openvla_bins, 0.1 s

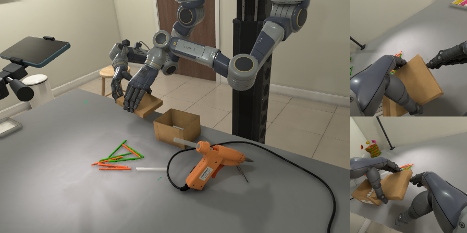R -167 -95 1091, 70 70 -16, -60 45 -66, 96, tips 15 -9 124, 19 107 124, 4 106 125, -12 107 122, -28 104 102. L -139 -56 1021, -9 83 56, 60 -40 70, 96, tips 16 17 120, 20 -105 124, 5 -103 125, -12 -103 122, -28 -106 101. Camera 551, -9 -86 -50

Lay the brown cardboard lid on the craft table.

121 116 140 128 128 128 255 128 128 128 128 128 128 128 128 128 128 128 128 128 128 128 126 140 137 128 128 128 243 128 128 128 128 128 128 128 128 128 128 128 128 128 128 128
